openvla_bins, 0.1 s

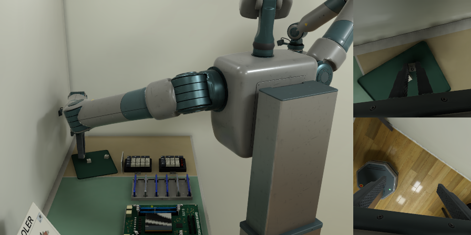R 505 -127 1830, -2 93 38, 89 -16 43, 128. L -423 165 1833, -2 93 38, 3 -38 93, 18. Base. Camera 889, 2 -93 -38

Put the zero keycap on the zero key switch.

128 128 128 128 128 128 255 142 121 123 128 153 138 30 128 128 128
